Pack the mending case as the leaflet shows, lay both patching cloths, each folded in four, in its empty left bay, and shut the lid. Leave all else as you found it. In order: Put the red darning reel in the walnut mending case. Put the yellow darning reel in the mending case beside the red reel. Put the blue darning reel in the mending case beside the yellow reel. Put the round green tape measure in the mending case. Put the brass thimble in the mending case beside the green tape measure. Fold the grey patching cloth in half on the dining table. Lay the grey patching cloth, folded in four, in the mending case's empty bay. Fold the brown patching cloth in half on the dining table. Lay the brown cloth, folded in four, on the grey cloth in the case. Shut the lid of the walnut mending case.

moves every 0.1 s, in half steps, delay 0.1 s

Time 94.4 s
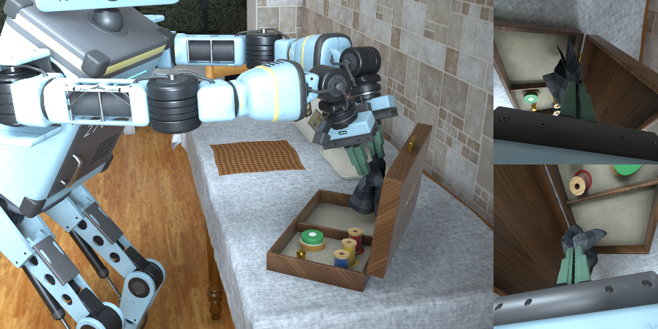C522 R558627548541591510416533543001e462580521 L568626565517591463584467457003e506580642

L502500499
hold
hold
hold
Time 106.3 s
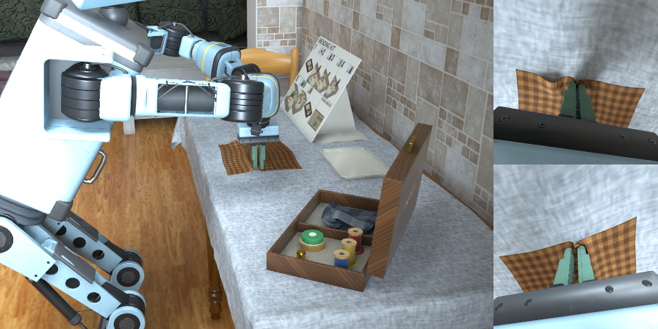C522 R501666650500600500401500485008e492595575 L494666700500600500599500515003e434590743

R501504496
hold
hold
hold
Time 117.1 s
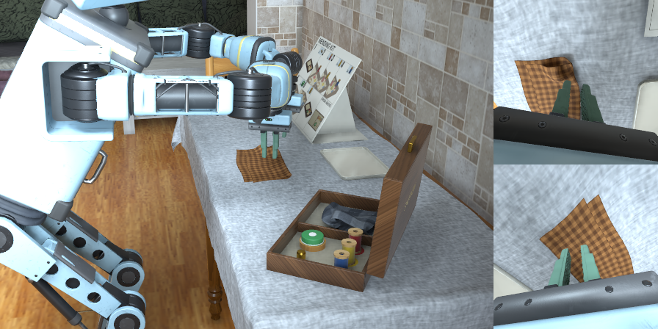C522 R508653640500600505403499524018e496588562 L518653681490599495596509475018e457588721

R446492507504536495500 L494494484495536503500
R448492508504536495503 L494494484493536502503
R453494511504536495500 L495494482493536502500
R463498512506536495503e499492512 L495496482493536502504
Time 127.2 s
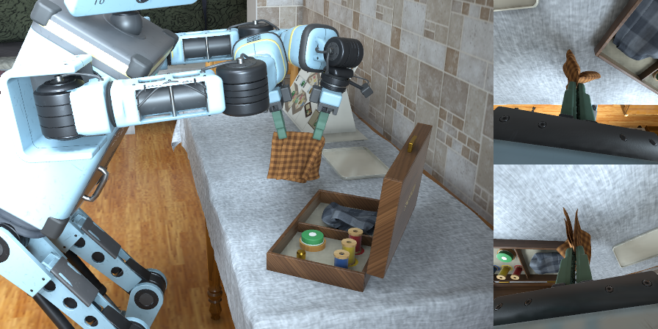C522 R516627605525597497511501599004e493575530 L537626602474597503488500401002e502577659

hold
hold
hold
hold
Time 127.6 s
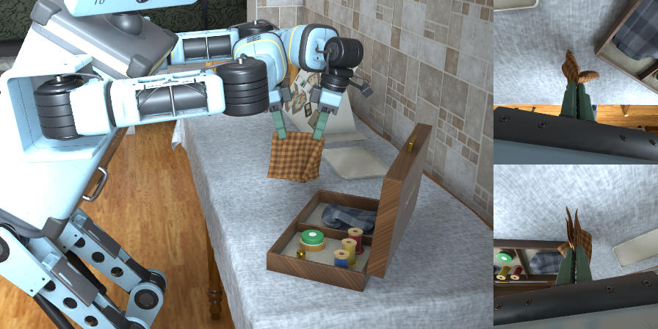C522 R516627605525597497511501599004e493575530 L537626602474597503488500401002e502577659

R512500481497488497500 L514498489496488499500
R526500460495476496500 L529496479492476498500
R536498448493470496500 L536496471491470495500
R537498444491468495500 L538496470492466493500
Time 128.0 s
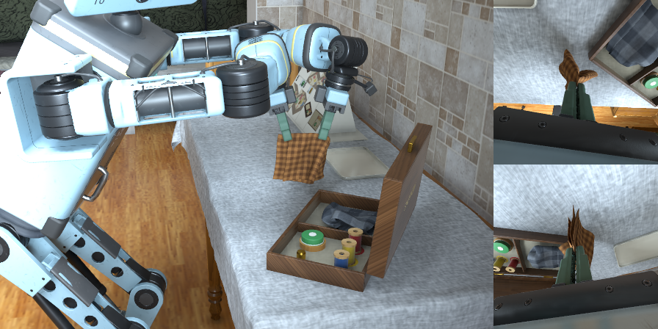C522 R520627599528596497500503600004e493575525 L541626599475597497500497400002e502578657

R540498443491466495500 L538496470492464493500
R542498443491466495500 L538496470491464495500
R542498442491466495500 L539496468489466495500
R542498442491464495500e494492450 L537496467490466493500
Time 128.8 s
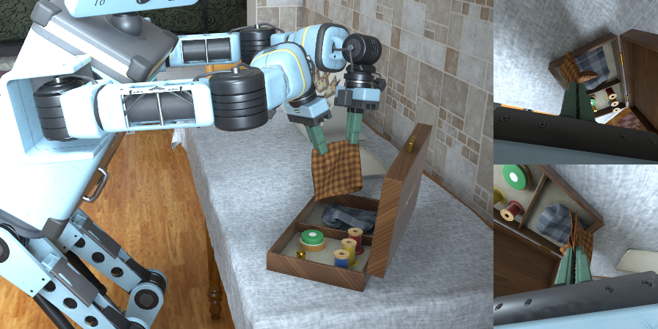C522 R538626574535594501450518585004e491574503 L557624584491596475549482415002e503578648

R545498445491466495500 L530498467492466493500
R545498445491464495500 L530496467492466493500
R547496447491464495500 L531498465491466495500
R549496448491466495500 L531498465489466495500
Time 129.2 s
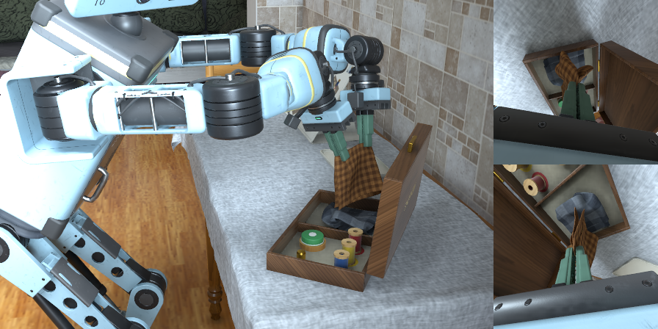C522 R549625562539592504431526567004e489574494 L563624577503594467569475432002e503579645

R549496448491466495500e489496474 L531498465490466493500
R548496450491466495500 L529498467492466493500
R542494456491472495500 L524498469493470494500
R530500467493478496500 L517502476495478496500
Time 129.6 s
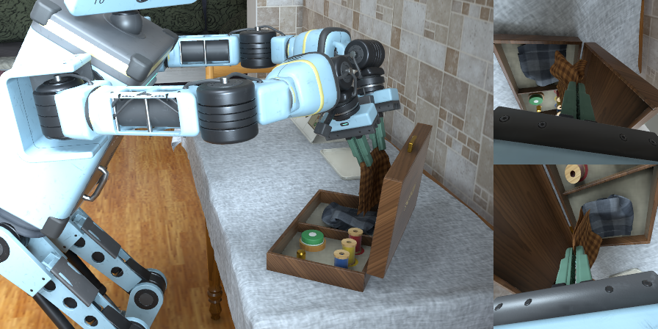C522 R559624551540591509417532546004e487574488 L569624569515592463583468454002e502579640

R518498482497488497500 L510500488497488497500
hold
hold
hold
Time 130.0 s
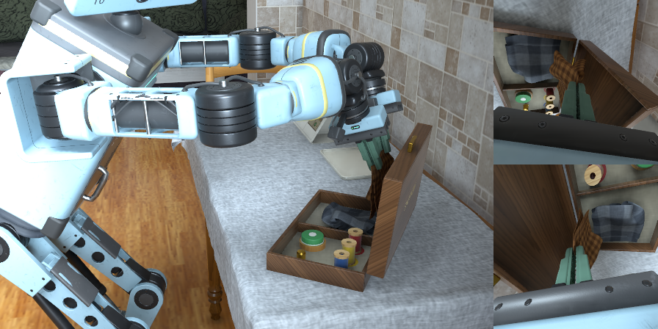C522 R563624548541591510415534539004e486575487 L571624567520591463585465461002e502579638

hold
hold
hold
hold
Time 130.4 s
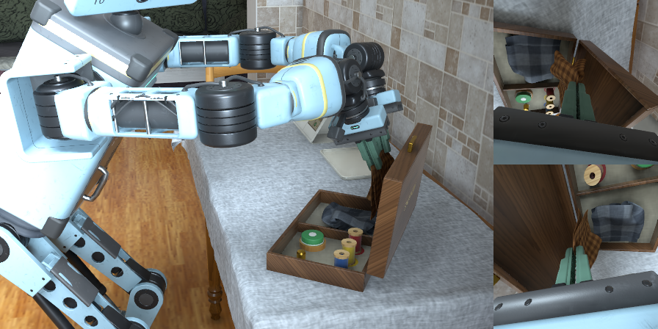C522 R563624548541591510415535539004e486575487 L571624567520591463585465461002e502579638

hold
hold
hold
hold
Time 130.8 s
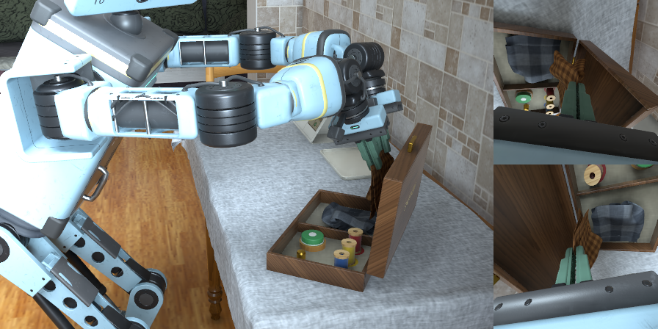C522 R563624548541591510415535539004e486575487 L571624567520591463585465461002e502579638

hold
hold
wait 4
R494528498 L496528501
R488556499 L489556501499500502500
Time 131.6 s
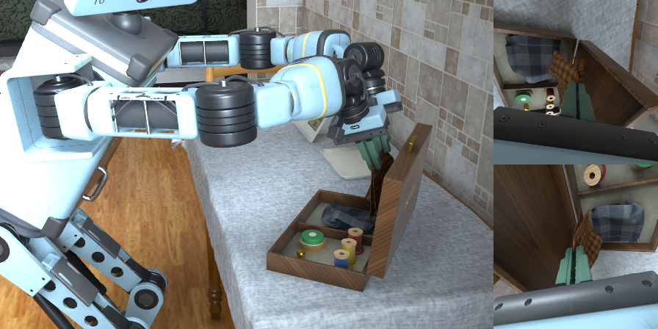C522 R563624548541590510415535539004e486575487 L571624567520591463585465461002e502579638

R479568502499500502500 L482568503
R471564508 L474564509
R461558513e497520491 L459558517501500502500
R453552517501500502500e498516493 L454550522
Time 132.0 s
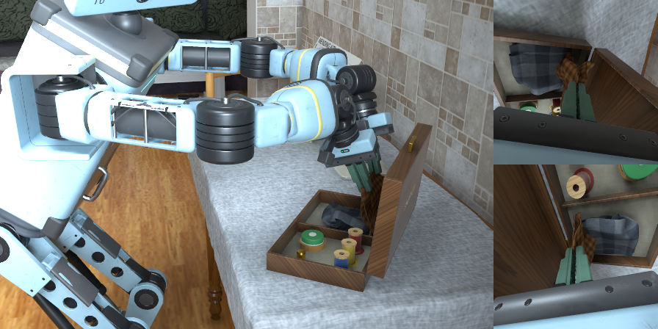C522 R557639549540591510414534539004e486582485 L566639568519591463586466461002e503585643

R452548521 L451548523501500502500
R451548523 L451550523
R450550521501500502500 L451548523501500502500
R452548521 L452548521
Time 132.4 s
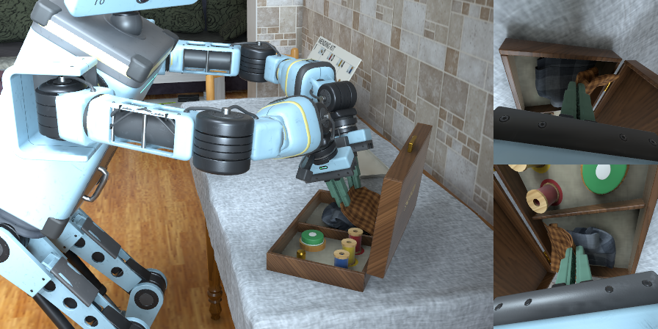C522 R547649554540591511414533539004e485586483 L556649573518591464586468461002e502590655

R457544519 L455544520501500502500
R464536516499500502500 L463536518501500502500e494508527
R479520508 L478520510
R493506502
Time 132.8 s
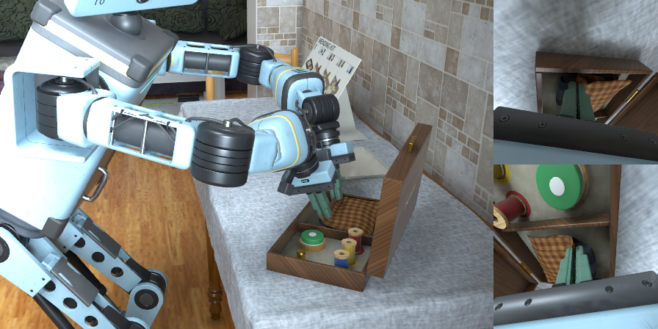C522 R538658558538592511414531539004e484591483 L547658577517592464586469460002e500594662

L500500500499500502500
hold
hold
hold
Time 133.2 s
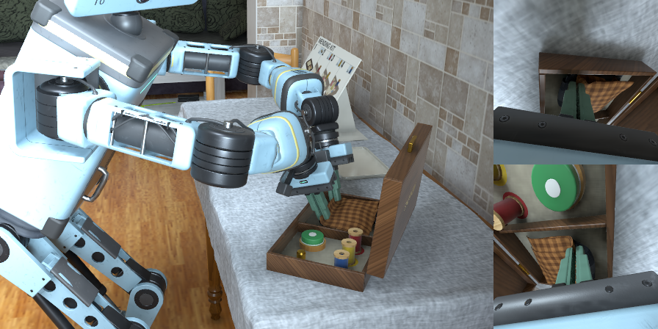C522 R538658558538592511414531539004e484592483 L546658577516592464587470460002e500594663

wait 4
R498500499499500502516 L499500502500500500518
R498500501 L498500501
R498500501
R498498501 L498498501
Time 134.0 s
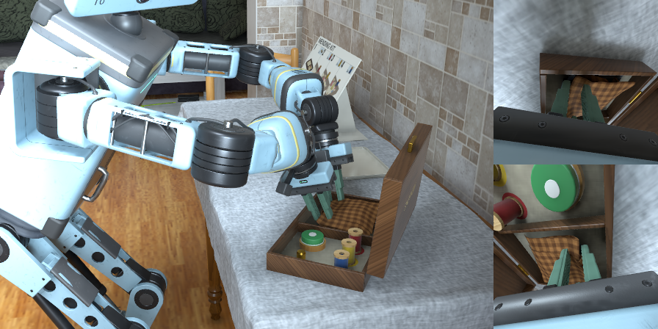C522 R537658558537592511413531539020e485591483 L546658577516592464587470460020e500594663

R488486505503500503500 L488486505501500502500
R480470511504500507500e499480496 L479470508505500506500
R487448509507500512500e501466496 L486448506505500510500
R499434502506500514500 L498434499506500514500
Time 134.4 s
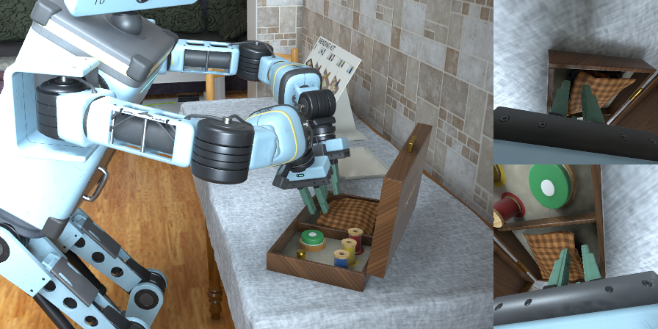C522 R534654560534593513412527540020e484590483 L543653578513593466587473460020e500592665

R506438495506500514500 L506440495506500514500
R507452498505500510500 L506452493505500510500
R504474499503500505500 L502476499
L500492500
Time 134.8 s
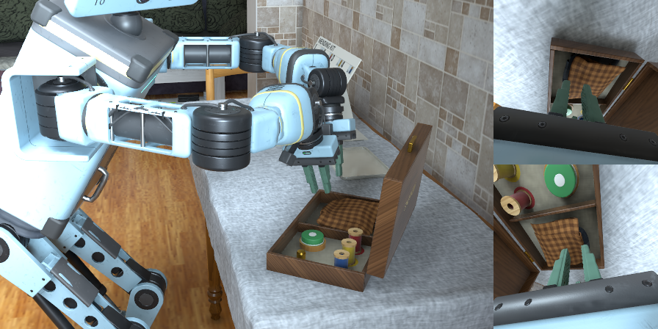C522 R536642559526595517410517541020e484583482 L544641578505595470589482459020e502585661

hold
hold
R506482493501510502505 L496500505
R510462486501522502513 L488498513
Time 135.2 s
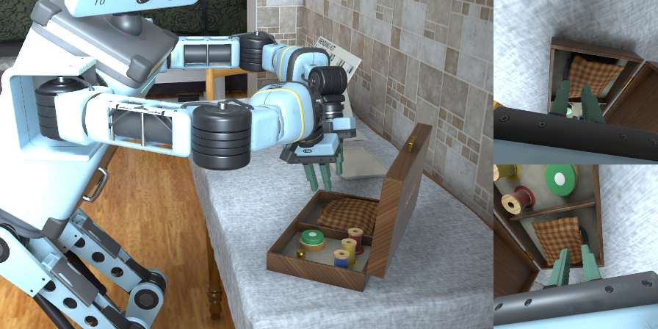C522 R536641559525595517411517542020e484583482 L544641578505595470589482459020e502585660

R513448483502532501500 L482496520
R516444482503536503507 L477496520
R518440480505536504500e496464499 L476494524499500502500
R516440480503536503508 L474494526
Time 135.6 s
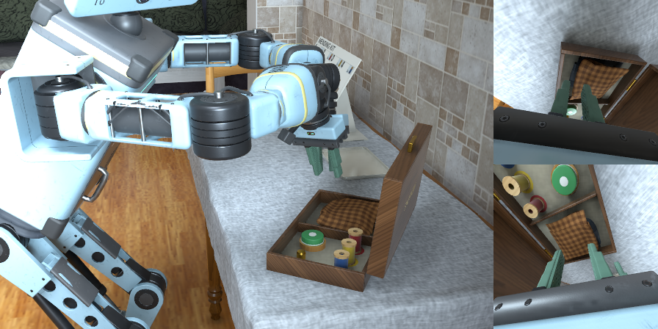C522 R539629555527596513423513562040e484578482 L540640582505595470589482459020e501584666

R516438480503536503500 L471494527
R516442482503536503507 L471498529
R516440480504538501500 L473492529
R516440480503538503507 L471492527
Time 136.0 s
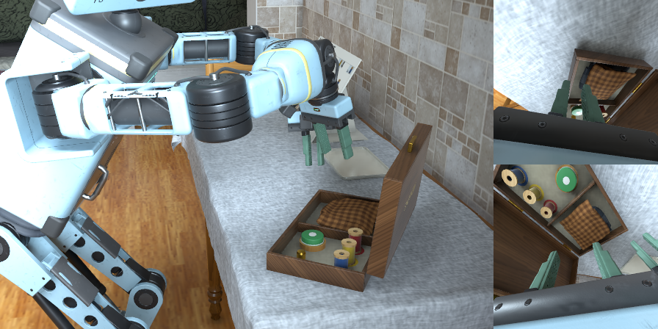C522 R543616551528596507443510581055e484571483 L534639588505595470589482459020e498583673

R516440480503536503500 L471492527
R516442480503536503505 L471494529
R521448477503536503500e499466516 L471494529
R528456477503536503503 L471494527
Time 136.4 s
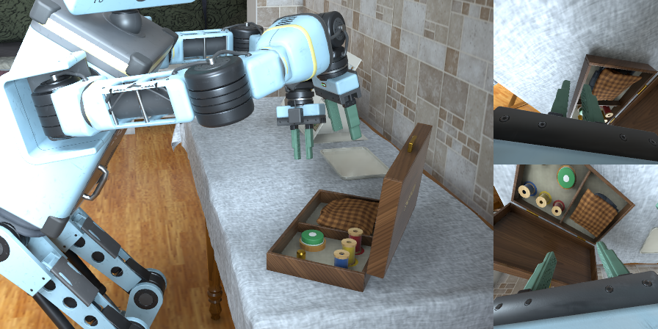C522 R546603546527596502468507594067e484565485 L528637595505595470589482459020e495582681

R535464475502536501500 L471494529e482490534
R539470474502536501500 L473492528
R544480471503536503500 L471494527
R548488470503536503500 L471496527
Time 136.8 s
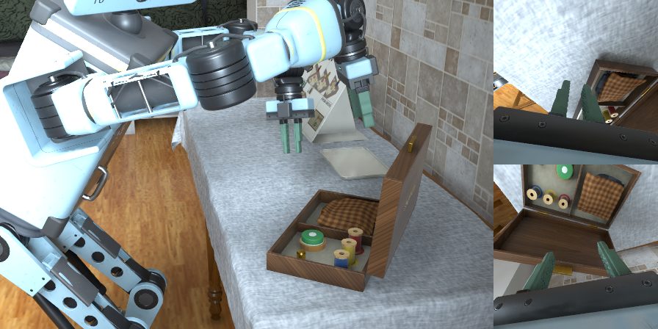C522 R554595540525597497495504600070e485560490 L521636601505595470589482459020e491580689

R553492470503536503500 L474494526
R552492472504536501500 L476494524
R550492473502534501500 L480496519
R547492474501532502500 L485496516
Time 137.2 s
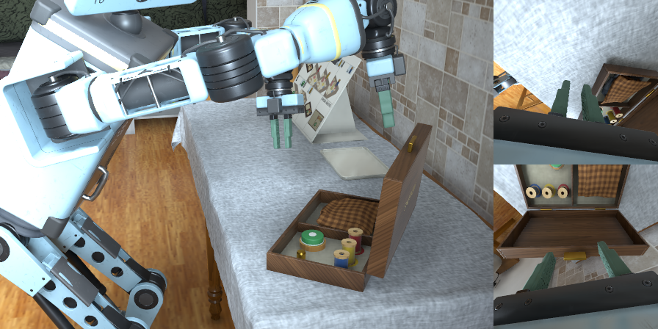C522 R566593534522597494522501597070e488559500 L516635607505595470589482459020e487580695

R537494480502526501500 L490498512
R525496486502516501500 L493498508
R520496489500512500500 L493500504
R512498493500510500500e500502577 L495500503
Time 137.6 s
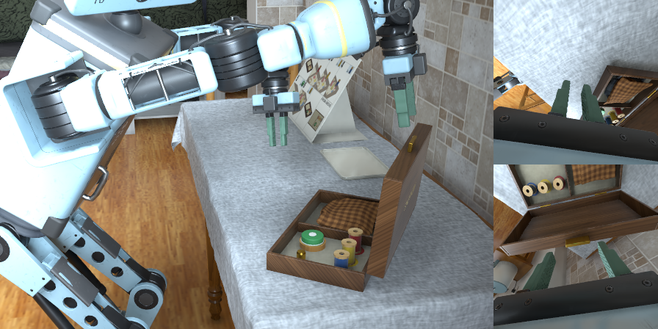C522 R573592530519598492538500592070e490559515 L514634609505595470589482459020e485580698

R506498495e498502549 L497500503
R503498497
hold
hold
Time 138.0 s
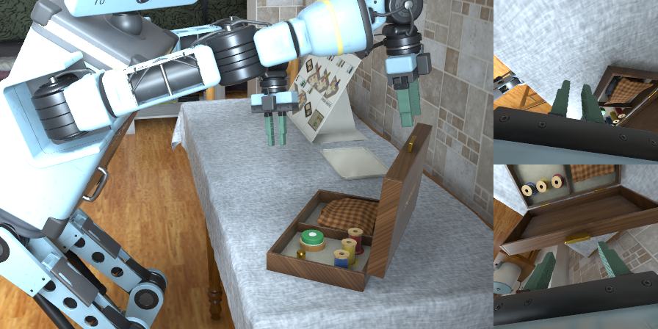C522 R574592529519598491541500591070e490559526 L513634609505595470589482459020e484580699

R505528504e504512466
R509554505500498500500
R508558502
R504546501
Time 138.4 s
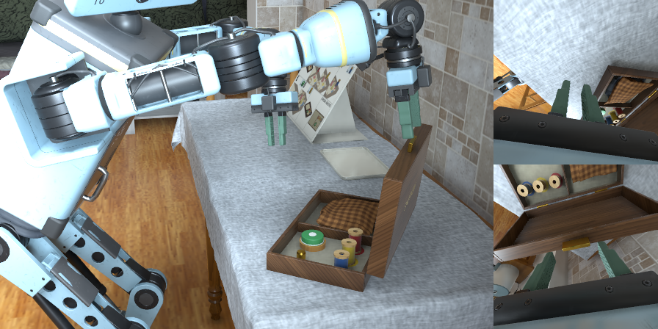C522 R575599530519598491541500591070e491562520 L513634609505595470589482459020e484580699

R499526502
hold
R500500500
R500500500500500500477
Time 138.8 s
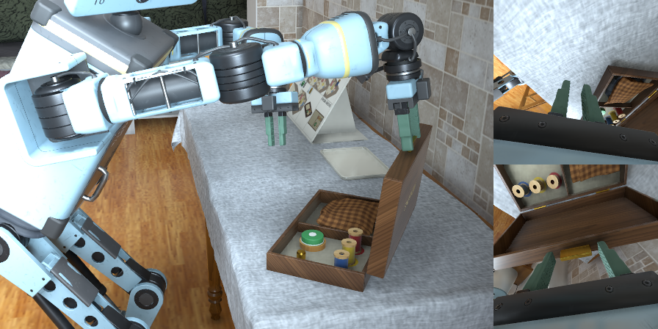C522 R575604530519598491541500591070e492565516 L513634609505595470589482459020e484580698

hold
hold
hold
R500500500500500500495
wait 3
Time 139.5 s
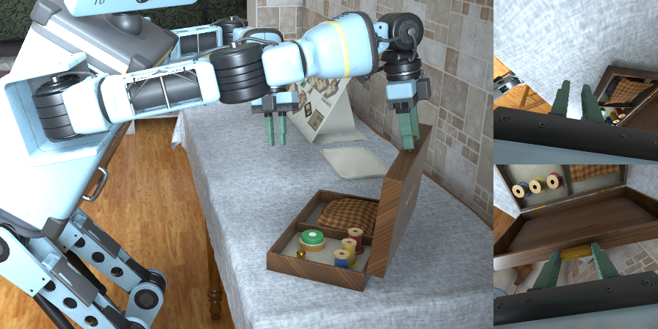C522 R575604530519598491541500591050e492565516 L513634609505595470589482459020e484580698

R493498504
R483496509501498498500
R468496516501498498500
R454496522
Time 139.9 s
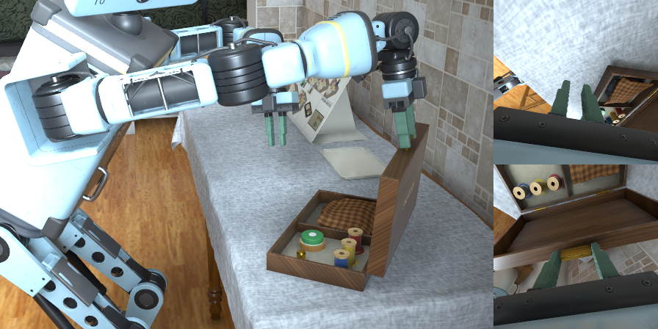C522 R573604531520598491541500591050e491564511 L513634609505595470589482459020e484580698

R445498525500500500500
R437504529498500499500
R428510533499498498500e484494447
R421518535e481494451
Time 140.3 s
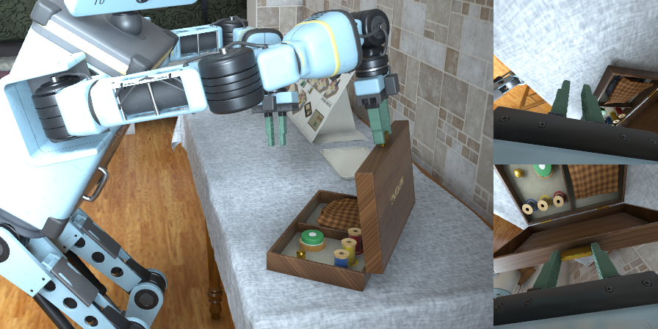C522 R560604537522597490541500591050e488564497 L513634609505595470589482459020e484580699

R418530538500500500500
R418540538500498500500
R420550537500498500500
R423562536499500498500
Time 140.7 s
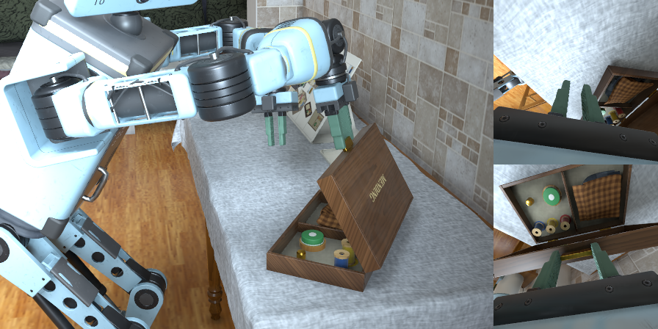C522 R542610545524597490540500591050e485564488 L513634609505595470589482459020e484580699

R430570534e500524487
R439576530e504524499
R449578525500498500500e506526502
R459578519499498498500e506534502
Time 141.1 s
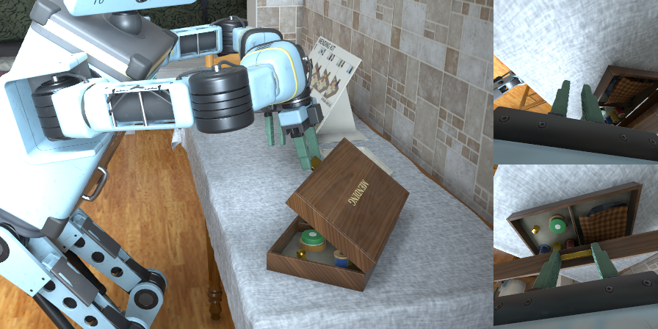C522 R527625551526596489541500591050e485569485 L513634609505595470589482459020e484580699

R469572514e506536502
R478566510e507536506
R483562508499500498500e506530508
R490554505
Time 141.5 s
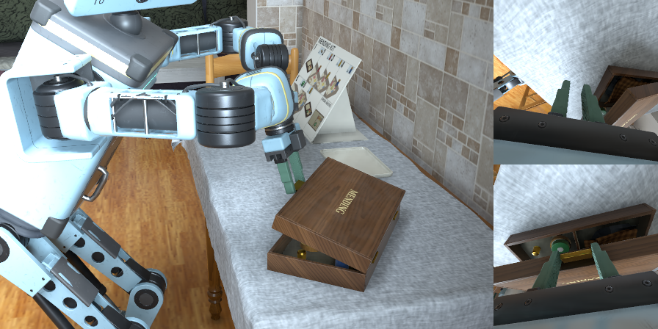C522 R520640554527596488541500591050e486576486 L513634609505595470589483459020e484580698

R495542503
R498536501
R500526500
R502518499
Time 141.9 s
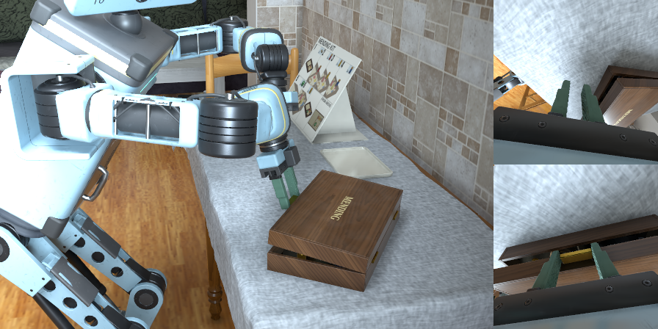C522 R518649555528595488541500591050e487581488 L513634609505595470589482459020e484580698

R502514499
R504512499
R505508497
R505506497
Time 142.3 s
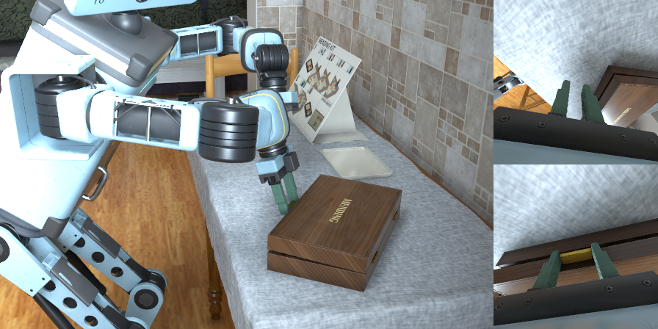C522 R518652556528595488541500591050e487583488 L513634609505595470589482459020e484580698

R505506497
R505506497499500498500
R505506497
R505504497
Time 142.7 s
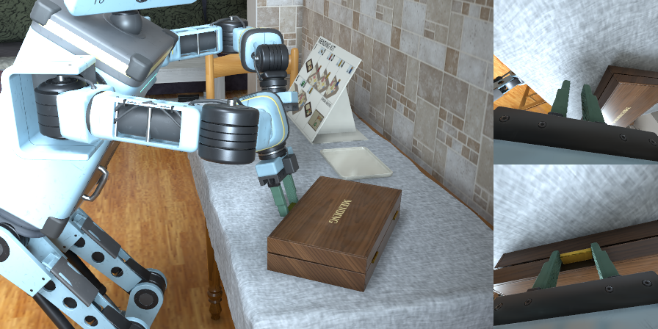C522 R518653556529595488541500591050e487584488 L513634609505595470589482459020e484580698

R505504497
R505506497
R505506497
R505506497
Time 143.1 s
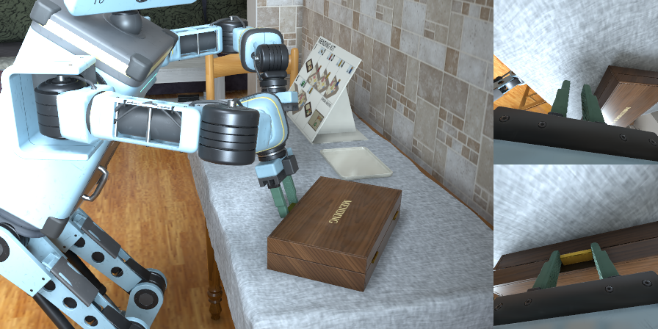C522 R518654556529595488541499591050e487584488 L513634609505595470589482459020e484580698

hold
hold
hold
R500500500500500500500
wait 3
R502500501500500500518
hold
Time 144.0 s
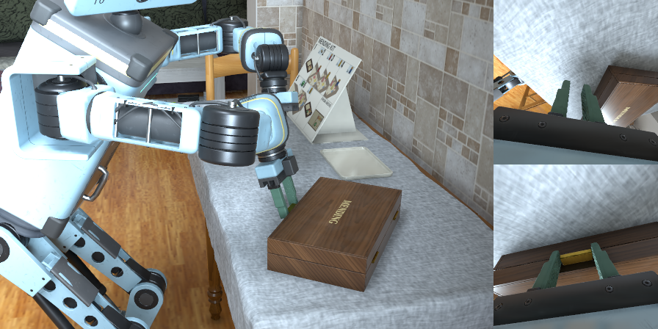C522 R518654556529595488541499591050e487585488 L513634609505595470589482459020e484580698

hold
R500500500
R496492501
R486472506
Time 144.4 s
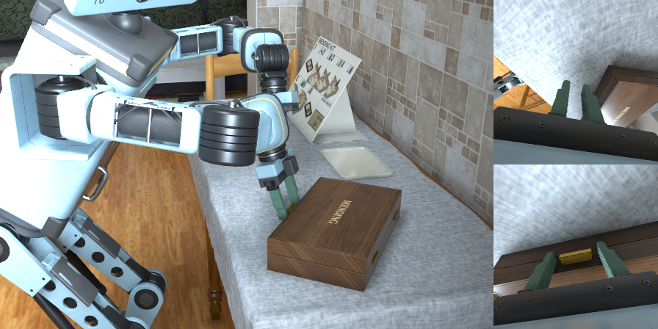C522 R518654556529595488540499591068e487585488 L513634609505595470589482459020e484580698

R476448512
R471426514
R473414515499500502500e500448506
R475410514e499440510
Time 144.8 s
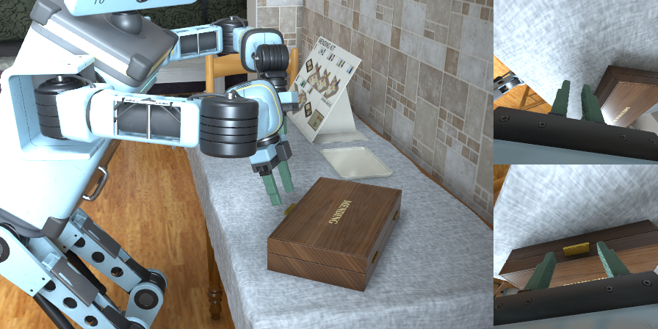C522 R513643558529595488540499591068e487580488 L513634609505595470589482459020e484580698

R478418510e497452503
R483436508e499468504
R490458505e497476503
R497482503
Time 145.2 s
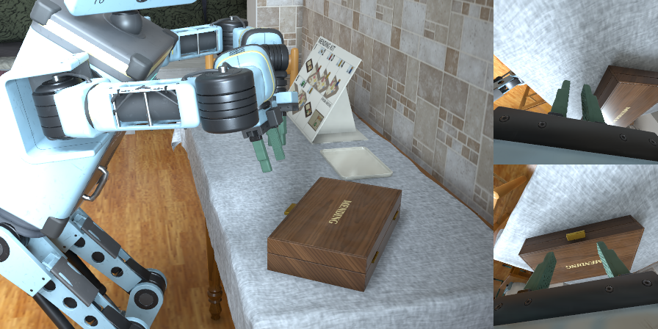C522 R509626560529595488540500592068e487569489 L513634609505595470589482459020e484580698

R500496500
hold
hold
hold
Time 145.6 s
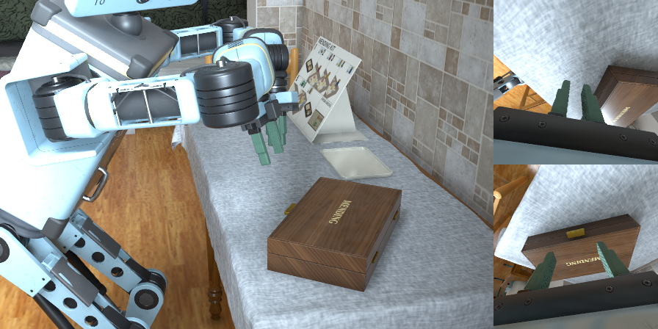C522 R508624560528595487540500591068e486568490 L513634609505595470589482459020e484580699

hold
hold
hold
hold
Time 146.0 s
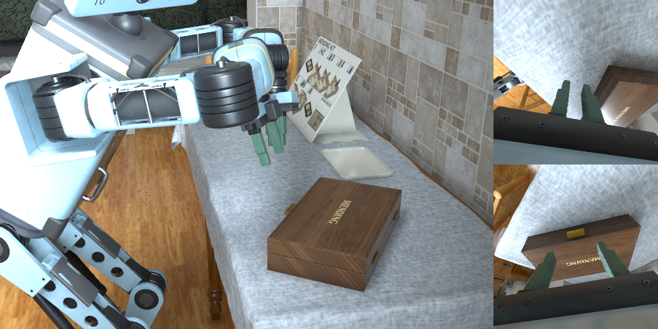C522 R508624560528595487540500591068e486568490 L513634609505595470589482459020e484580698

hold
hold
hold
hold
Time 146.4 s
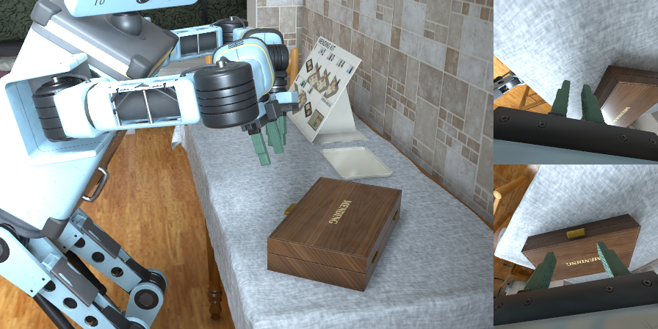C522 R508624560528595487540500591068e486568490 L513634609505595470589482459020e484580698

done
